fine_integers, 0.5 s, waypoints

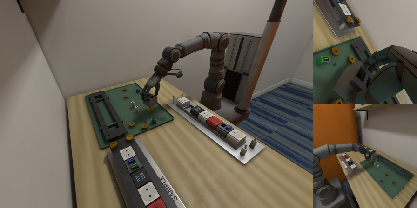R 534 32 106, 14 -10 -99, 97 23 11, 47, tips 12 10 104, 18 69 105, 3 70 105. Base. Camera 790 554 453, -40 -73 -55, -87 50 -3
53404,3159,10606,18521,23242,155,4696,1202,1014,10432,1809,6918,10520,347,7022,10515,0,0,0

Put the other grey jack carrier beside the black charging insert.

37436,11539,10514,20370,21544,28,3233,1344,3173,10031,1759,5468,10318,351,6272,10410,10,-1,-1
